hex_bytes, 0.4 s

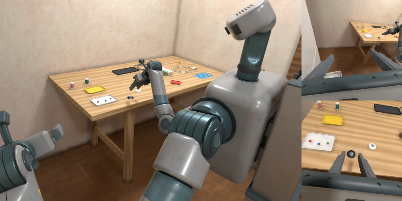R -65 563 1338, -43 72 54, 78 0 62, 45. L -295 392 512, -27 42 87, 85 -33 42, 128. Base. Camera 657, 3 44 90, 100 -7 0

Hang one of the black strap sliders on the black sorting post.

done
